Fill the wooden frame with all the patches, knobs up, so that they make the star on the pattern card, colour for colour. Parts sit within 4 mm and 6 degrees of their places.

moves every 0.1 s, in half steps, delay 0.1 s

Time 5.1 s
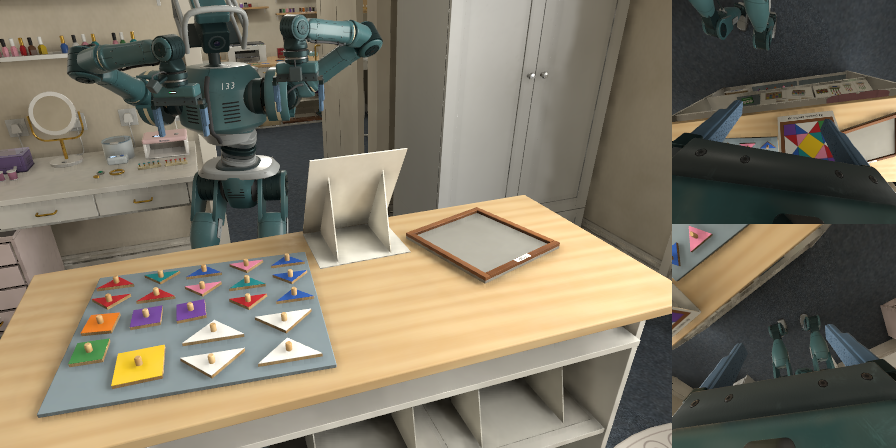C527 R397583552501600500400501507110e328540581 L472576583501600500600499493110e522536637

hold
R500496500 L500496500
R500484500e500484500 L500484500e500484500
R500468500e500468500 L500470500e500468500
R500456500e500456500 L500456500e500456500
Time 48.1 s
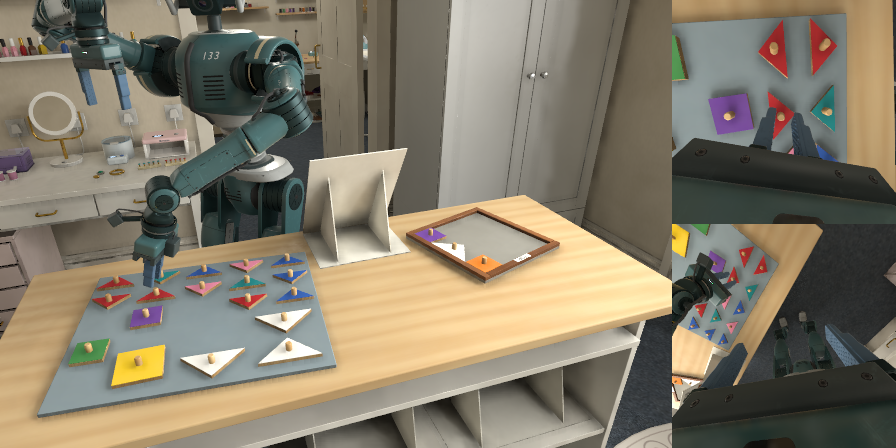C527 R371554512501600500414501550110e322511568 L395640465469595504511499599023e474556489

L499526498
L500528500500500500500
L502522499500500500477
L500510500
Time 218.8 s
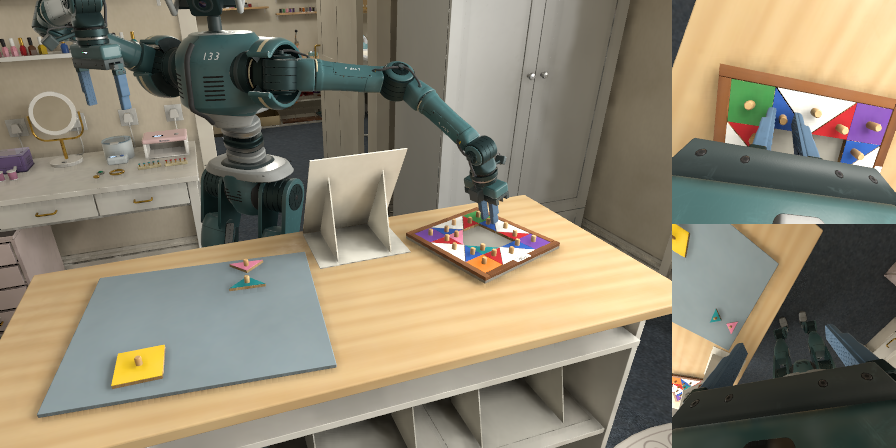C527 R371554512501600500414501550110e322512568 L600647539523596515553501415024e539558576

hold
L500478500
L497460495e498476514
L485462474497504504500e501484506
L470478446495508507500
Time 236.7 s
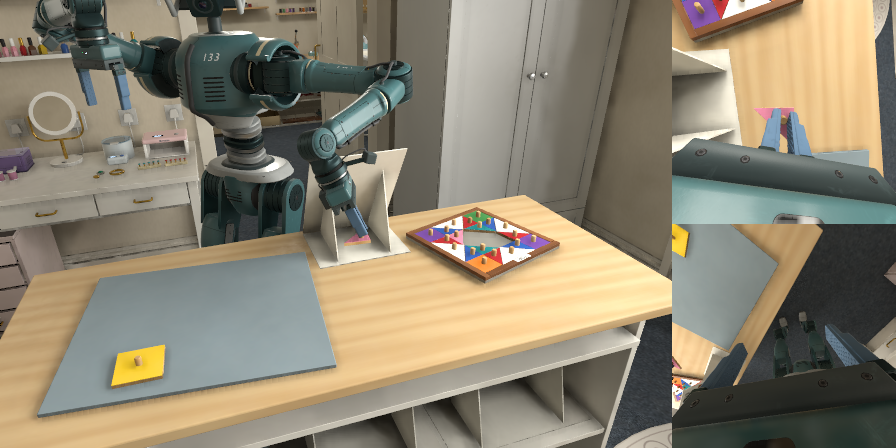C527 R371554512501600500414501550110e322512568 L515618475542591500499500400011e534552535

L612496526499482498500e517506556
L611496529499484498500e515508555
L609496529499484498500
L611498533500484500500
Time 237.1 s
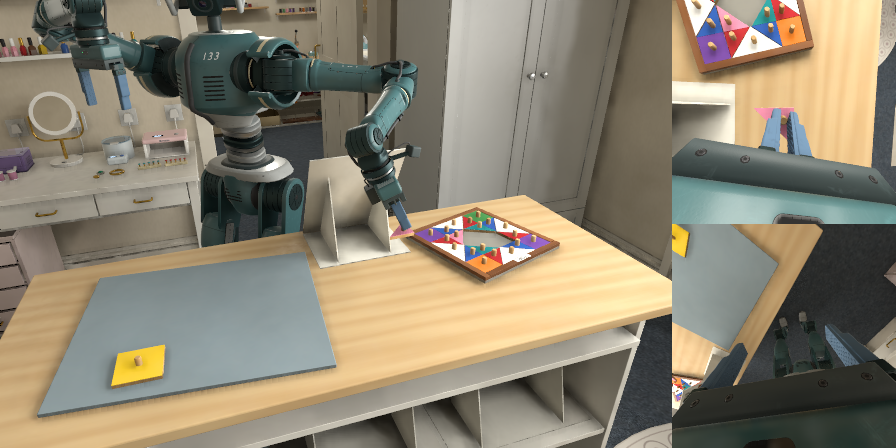C527 R371554512501600500414501550110e322512568 L538618480541591505513500401011e538553547

L609500537500484500500
L607502542499484498500e506502538
L607506547501486497500e504504534
L601512549500488500500e503508528
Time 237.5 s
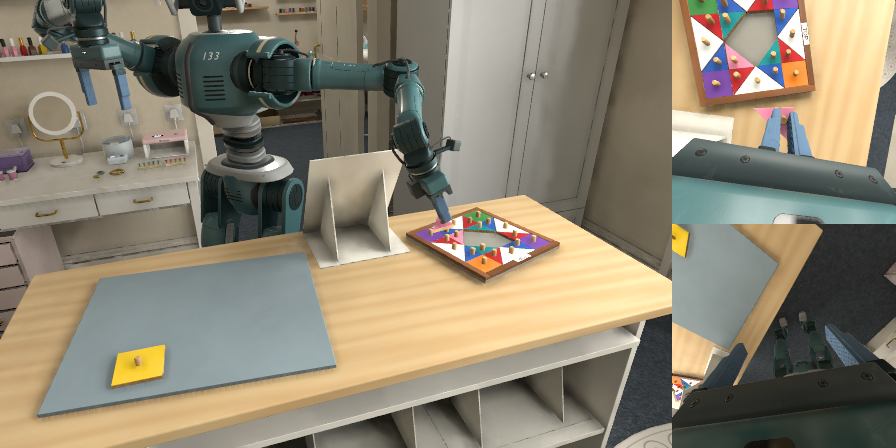C527 R371554512501600500414501550110e322512568 L561618488539591510525500403011e540553556

L597522554500488500500e501506529
L594530560499490498500e501508529
L589538560499494498500e500508522
L585546560500494500500e498514514
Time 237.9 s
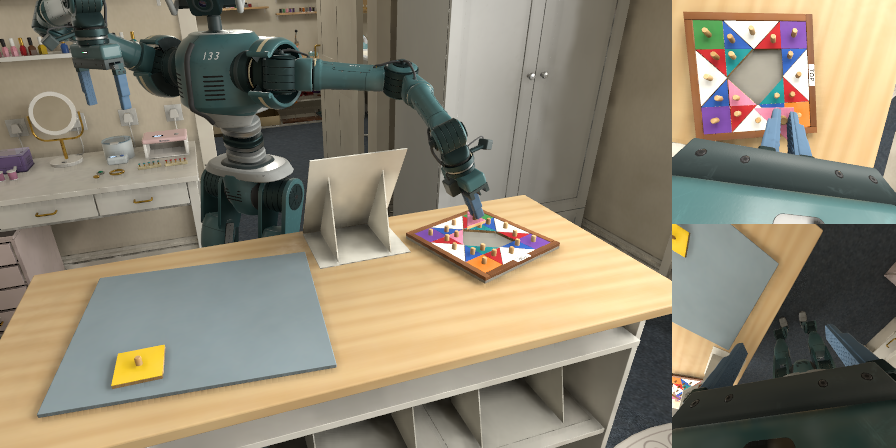C527 R371554512501600500414501550110e322512568 L581622499538591513533500405011e540554562

L583552561e497520508
L577554558500498500500e498526501
L561546545499498498500
L543534532
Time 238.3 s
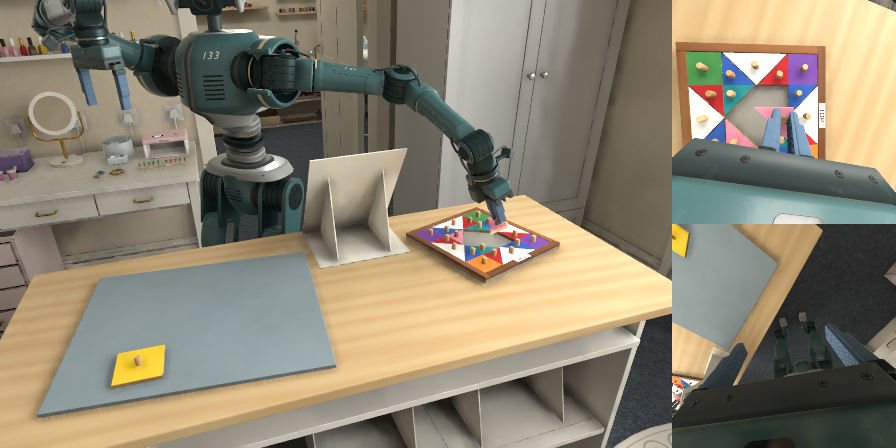C527 R371554512501600500414501550110e322512568 L599633511537592515536500407011e540558563

L522516516
hold
hold
hold
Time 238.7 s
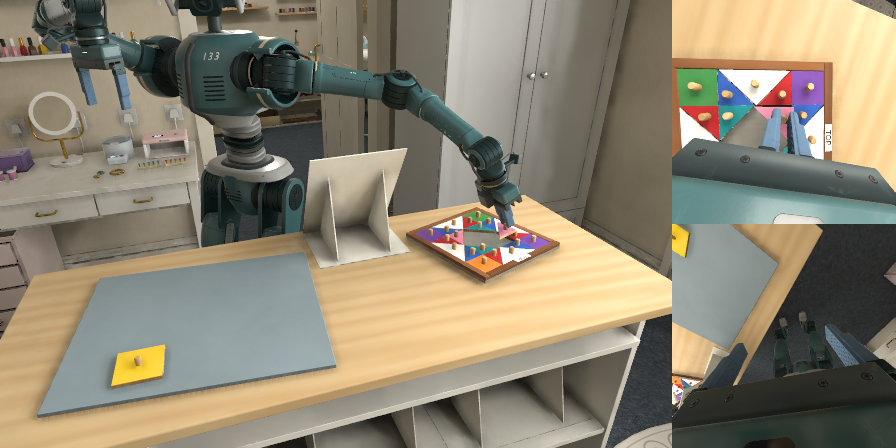C527 R371554512501600500414501550110e322512568 L604638516538591514536500407011e540561563

hold
L500520500501498502500
L499536503501496502500
L501536502500496500500
L503526501
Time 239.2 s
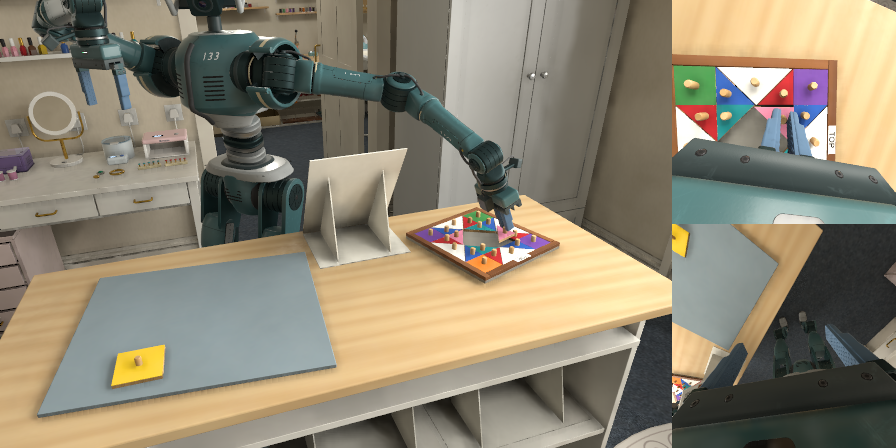C527 R371554512501600500414501550110e322512568 L604642516537592515538500407011e539563561

L504516498
L505510497
L504506498
L503506501500500500513
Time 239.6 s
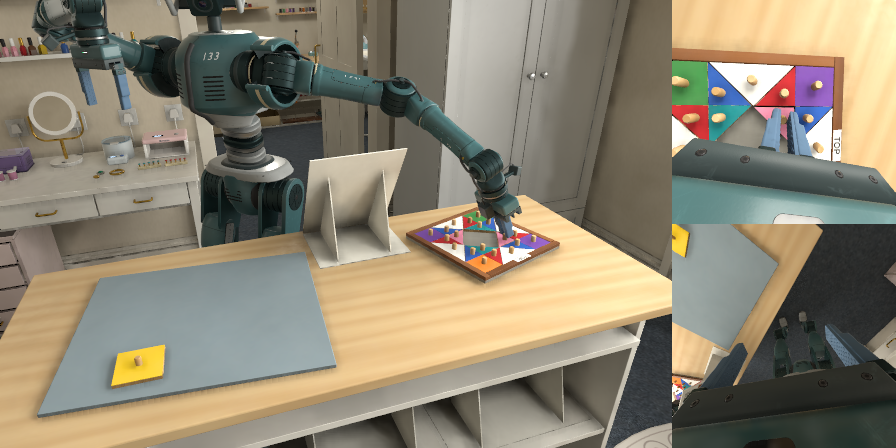C527 R371554512501600500414501550110e322512568 L605645516537592515538500408011e539565558

hold
hold
hold
hold
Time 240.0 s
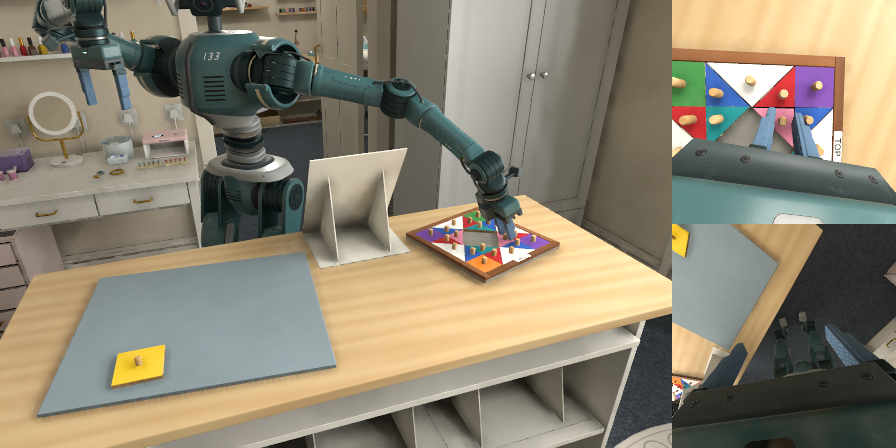C527 R371554512501600500414501550110e322512568 L605646516537592516538500408024e538565558

L500500500
hold
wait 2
L500478500
L496458497
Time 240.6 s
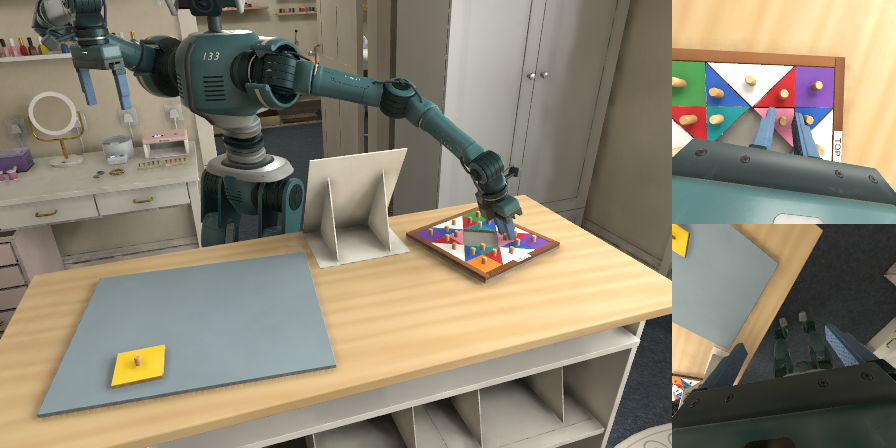C527 R371554512501600500414501550110e322512568 L605646516537592516538500408024e538565558

L478452487499508503500e508474525
L456456471498516505500e504476534
L436452458498522505500e507474530
L423448450499524507500e503472528
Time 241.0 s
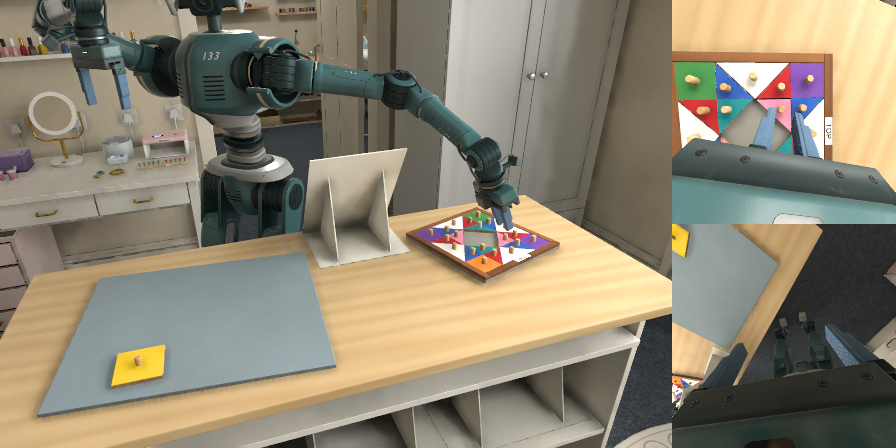C527 R371554512501600500414501550110e322512568 L601637513536592513533500406024e540560563

L414448445499528507500e502476521
L411450444499530507500e502478513
L408456444499528507500e501488502
L406462443499528507500
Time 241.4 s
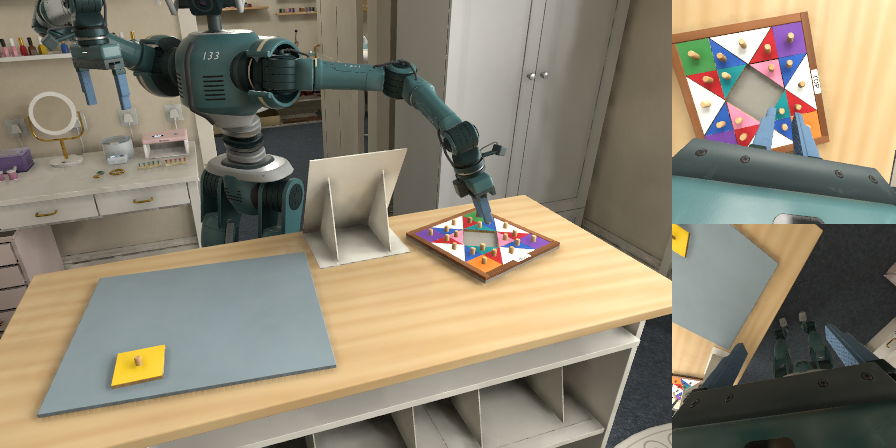C527 R371554512501600500414501550110e322512568 L584626502534594505514500401024e540555568

L405470441500530504500
L401476443501530502500
L401482443501530502500e500500469
L399486444501530502500e499506467
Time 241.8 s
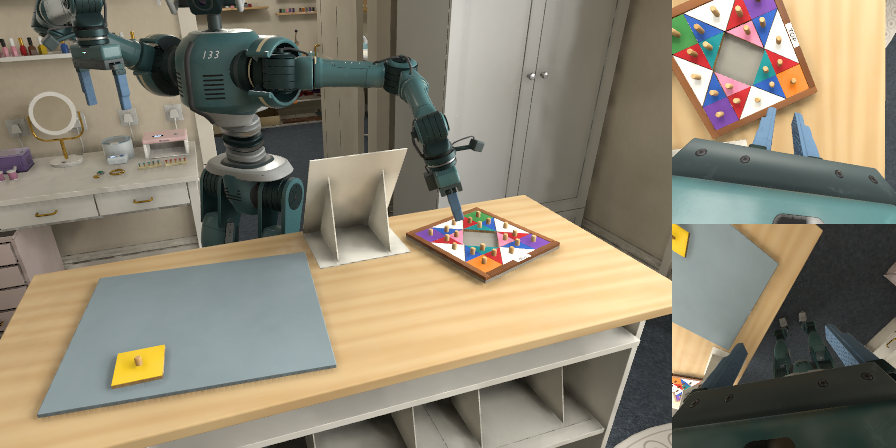C527 R371554512500600500414501550110e322512568 L567619492532595499495500400024e540552565

L399494444498530501500
L399500444500528500500
L400504445500528500500
L398508445499528498500
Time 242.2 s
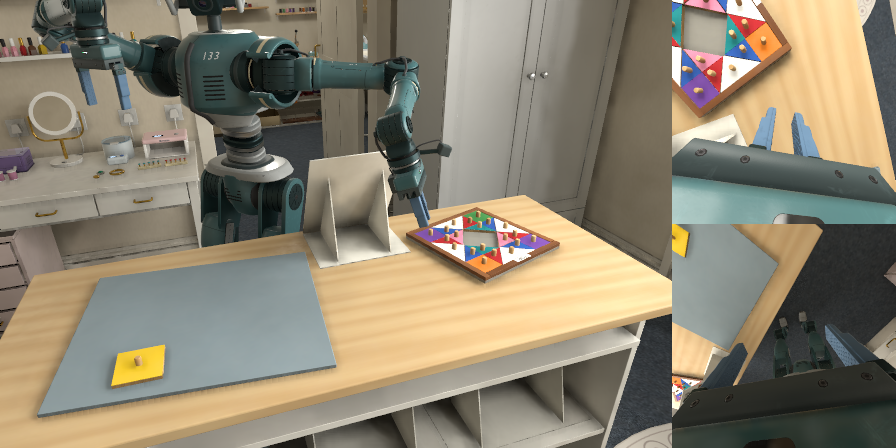C527 R371554512501600500414501550110e322512568 L543617479531595491472500404024e540552556

L396512445498530496500e485498431
L398514446498528496500e481502431
L398516446496528497500
L398516445496528497500
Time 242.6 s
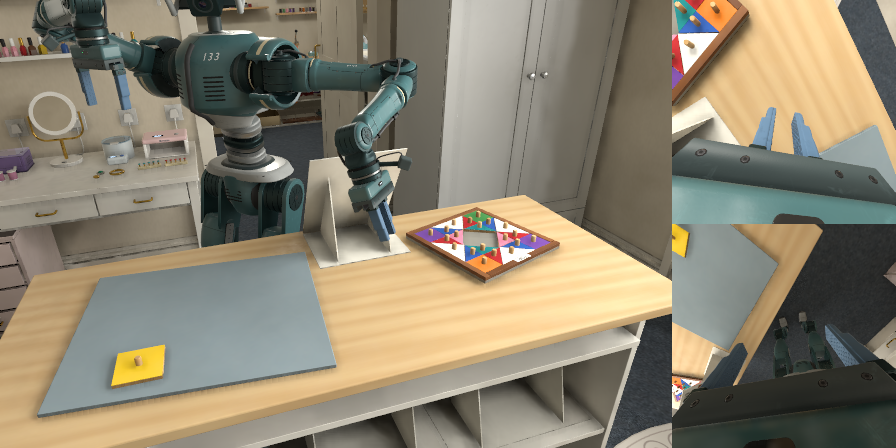C527 R371554512501600500414501550110e322512568 L522619467531594484453501412024e537551542

L399520448498530496500
L398518446496530497500
L397518447495530496500
L397518447495528496500
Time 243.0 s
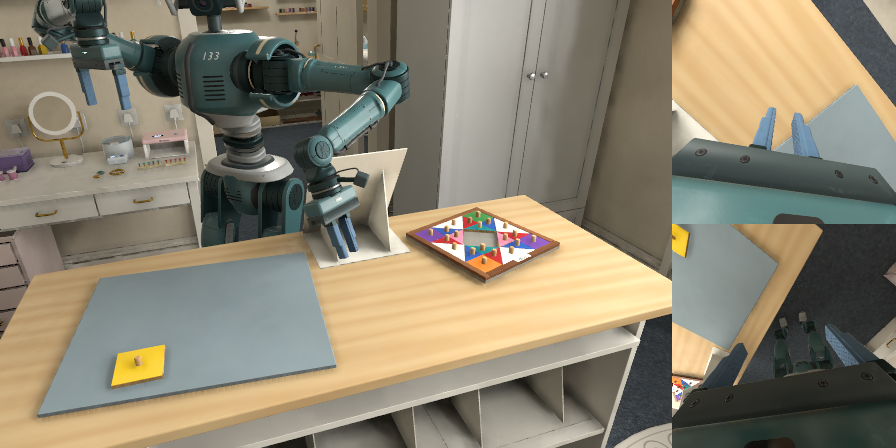C527 R371554512500600500414501550110e322512568 L501623456529592475435500424024e530550526

L398518446496528497500
L398518446495528498500
L396518445495530498500e432500433
L397518447495530498500e429502440
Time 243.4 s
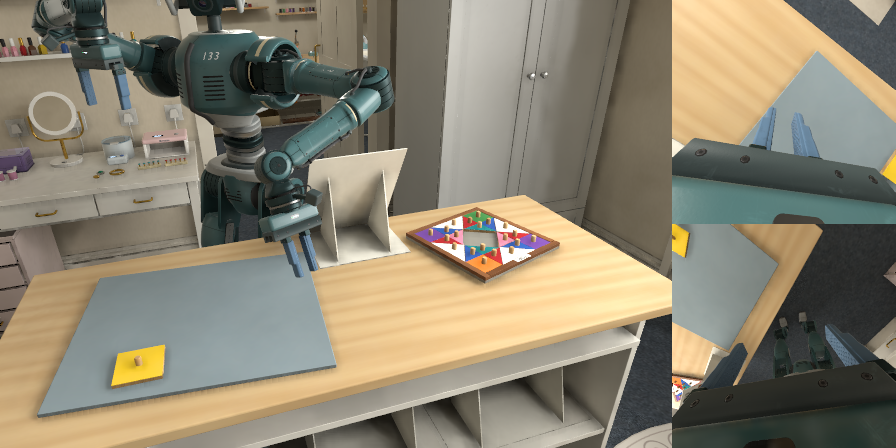C527 R371554512500600500414501550110e322512568 L483626446527591468423501436024e518551510

L397514447495530498500e423502442
L398518449495530498500
L397516447495530498500
L398518446495528498500
